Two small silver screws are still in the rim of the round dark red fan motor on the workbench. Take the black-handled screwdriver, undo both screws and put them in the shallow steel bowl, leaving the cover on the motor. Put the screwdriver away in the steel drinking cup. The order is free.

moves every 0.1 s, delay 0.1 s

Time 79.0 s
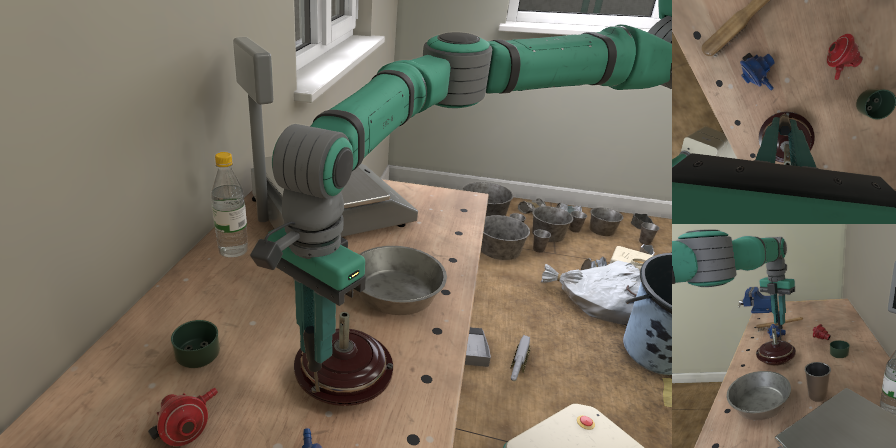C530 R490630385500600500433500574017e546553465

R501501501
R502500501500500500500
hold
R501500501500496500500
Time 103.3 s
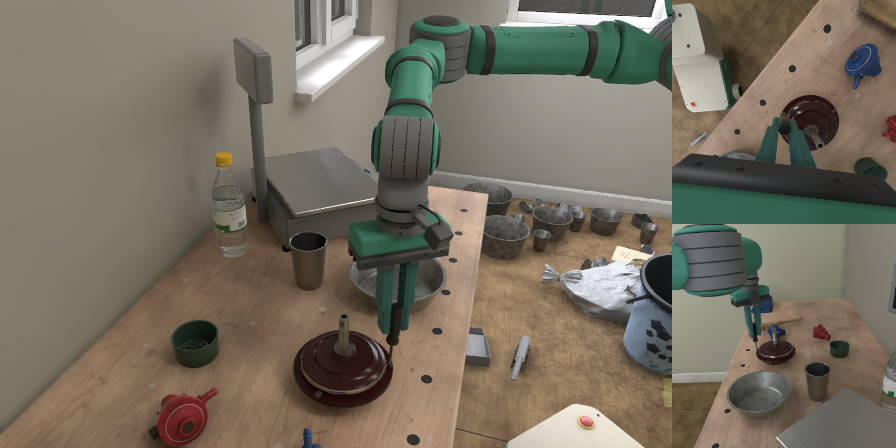C530 R518632400500600500404500473017e544551493

R500500501500445500500
R500500501500445500500
R500500501500445500500
R500500501500445500500e500504502
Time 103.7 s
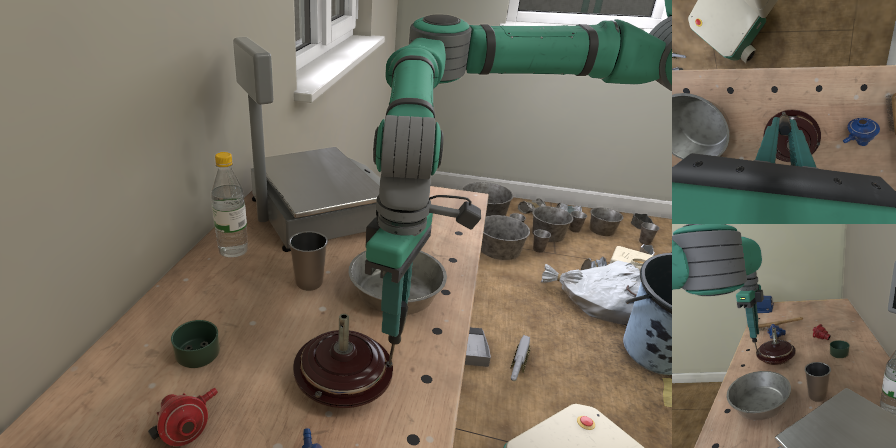C530 R519632400500600500463500407017e544551493

R500500501500445500500
R499500501500445500500
R499500501500445500500
R499500501500445500500
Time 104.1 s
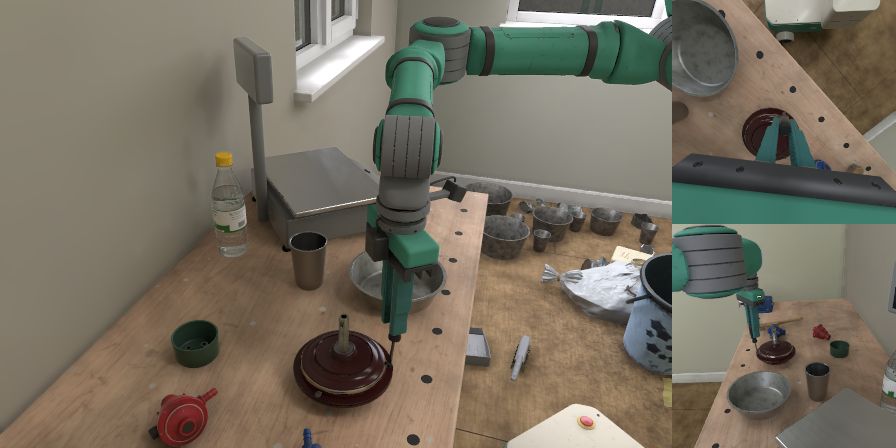C530 R519632401500600500542500409017e544552494

R499500501499449500500
R500497500500471500500
R500495500500498501500
R500496500500525501500
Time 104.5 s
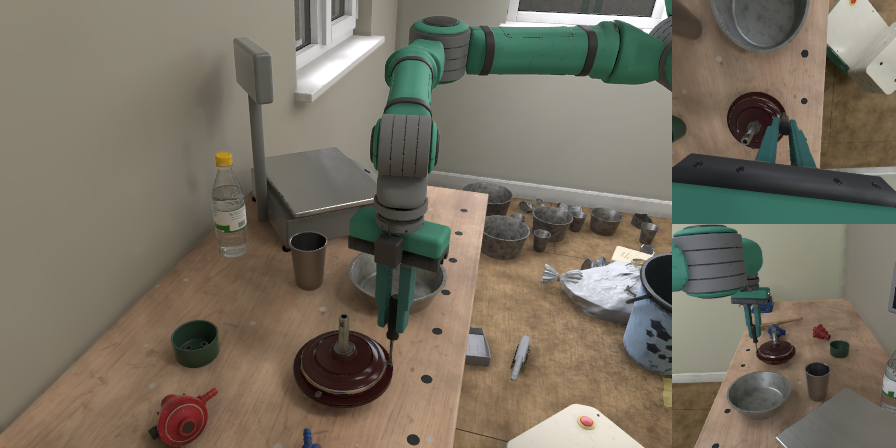C530 R519632401501600500589500453017e544551494

R500498500500544500500
R501499499500552499500
R501499499500554500500
R501500500500554500500
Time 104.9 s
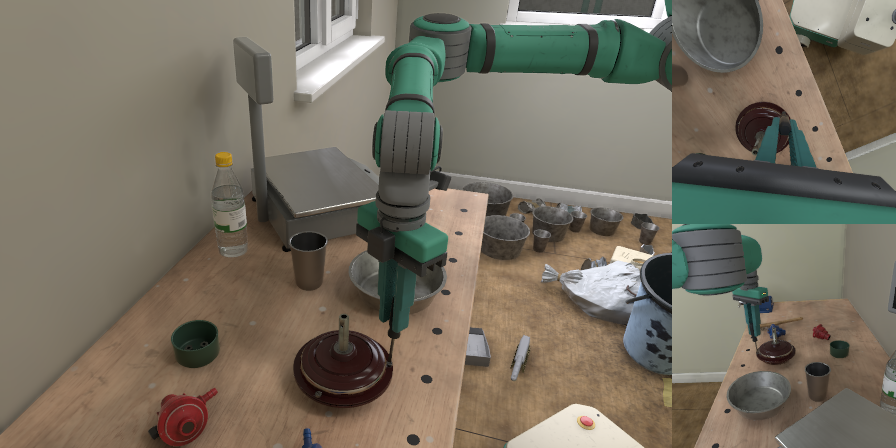C530 R519630401500600500552500415017e544550494

R501500499500554500500e500503500
R500500499500554500500
R500499499500553500500
R500499499500553500500
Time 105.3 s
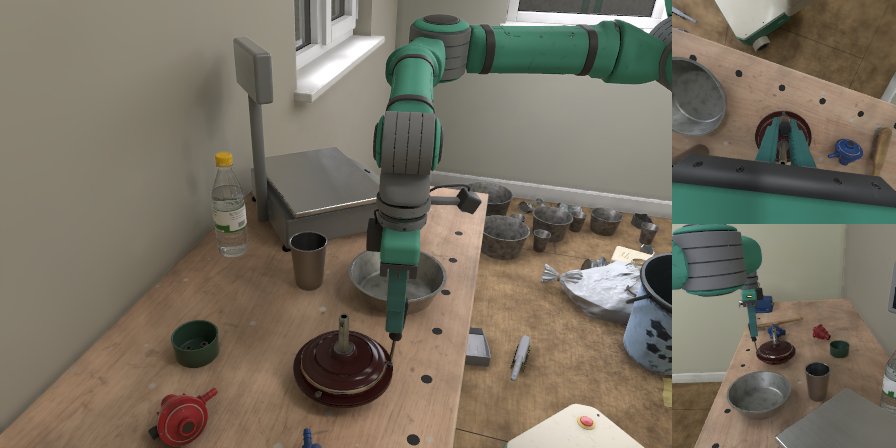C530 R519631401500600500475500403017e544551494

R500500499500554500500
R499500499500554500500
R499499499500554500500
R499499499500554500500
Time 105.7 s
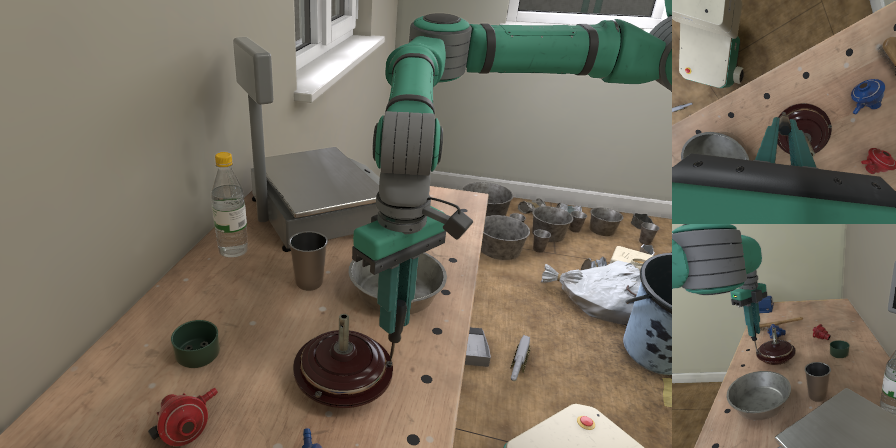C530 R519631400500600500414500449017e544550493

R499500499500554500500
R498501500500554500500e500503499
R498501500500550500500
R499502501500532500500
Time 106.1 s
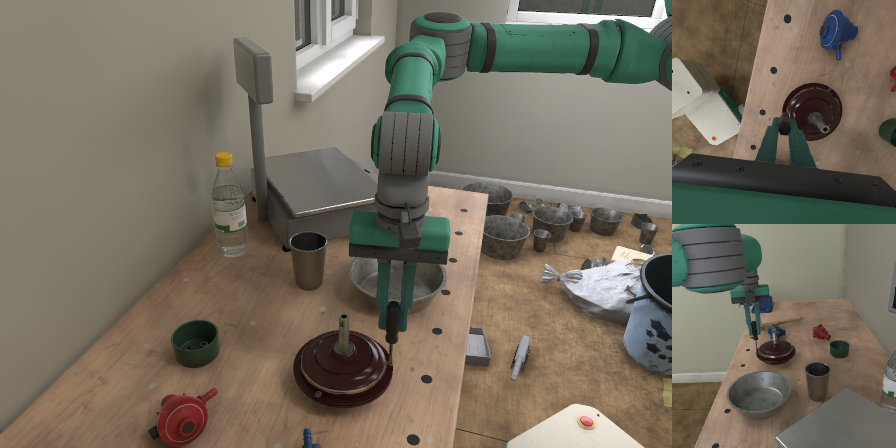C530 R518631400500600500403500526017e544550493

hold
R500501502
R500500502501500500500
R500500503
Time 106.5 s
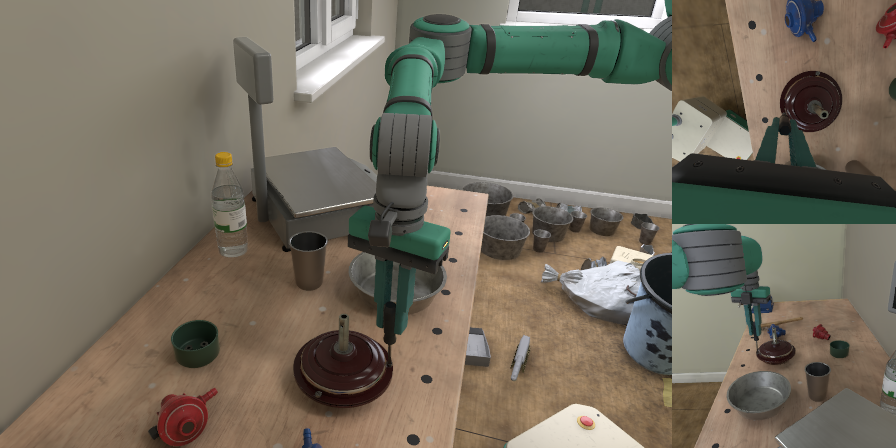C530 R518631400500600499415500552017e544551493

R501501502500496500500
R501501501500477500500
R501502499501457500500
R501501498501448500500
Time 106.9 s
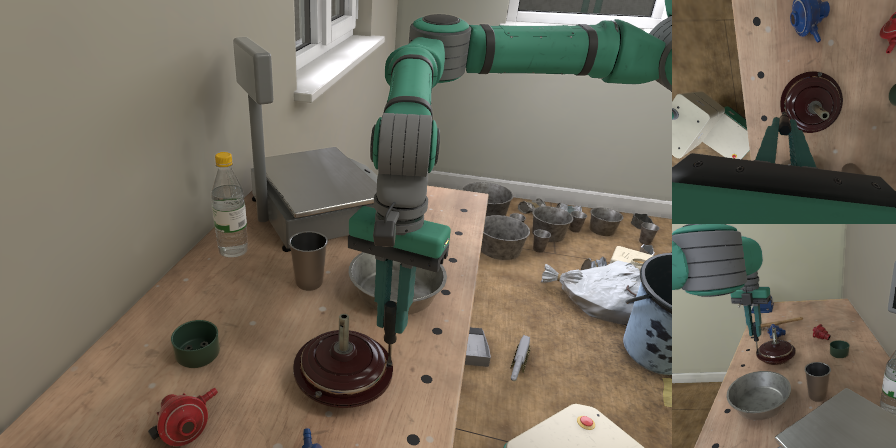C530 R518631401500600499408500540017e544551494

R501500499500446500500
R501500500499445500500
R500500500499445500500
R500500500499445499500
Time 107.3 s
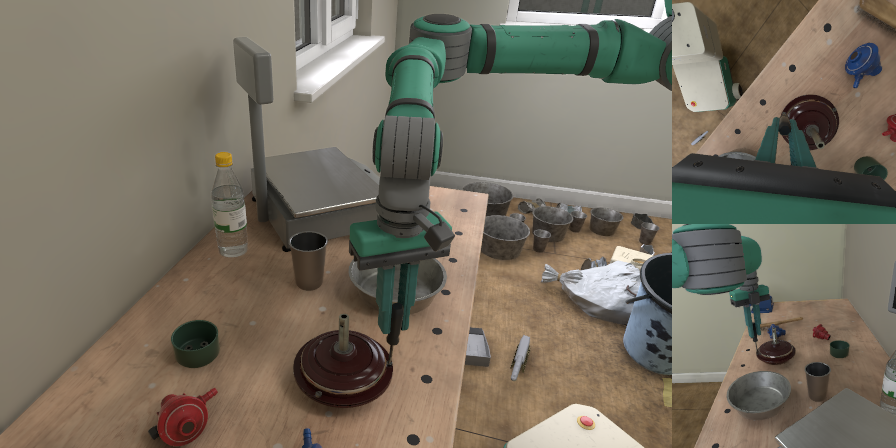C530 R519632400500600501407500463017e544550493

R500500500500445500500
R501500500500446500500
R500501501500446500500
R500501501499445500500
